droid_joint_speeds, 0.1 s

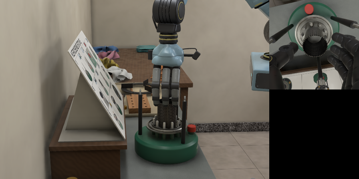R joints -8 34 50 114 -34 46 -17, 447 439 998, -1 3 -100, -8 100 3, 75, tips 0 -49 176, 30 47 178, 0 49 178, -30 47 178. Torso joints 522. Base. Camera 241 1598 1369, 25 -92 -29, -96 -27 0

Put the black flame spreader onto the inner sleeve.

[0.18, -0.19, 0.22, -0.11, 0.24, 0.27, -0.19, 0.51, 0.000, 0.000, 0.000, 0.000, 0.000, 0.000, 0.000, 0.000, 0.000, 0.000, 0.000, 0.000, 0.003, 0.000, 0.000, 0.00]
